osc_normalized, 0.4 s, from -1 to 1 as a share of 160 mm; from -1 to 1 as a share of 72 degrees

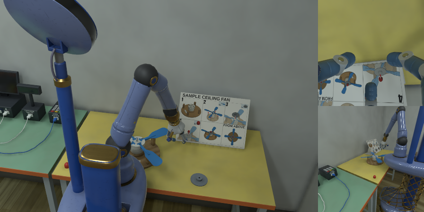R 395 -250 156, 31 -23 -92, 72 69 8, 49, tips 0 -32 146, 28 17 147, -28 16 146. Base. Camera -931 -302 1210, 83 11 -54, 16 -99 4

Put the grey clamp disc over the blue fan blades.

[-0.344, -0.414, -0.125, 0.065, -0.051, -0.359, 0.31, 0.000, 0.000, 0.000, 0.000, 0.000, 0.000, 0.000, 0.000, 0.000, 0.000, 0.000, 0.000]
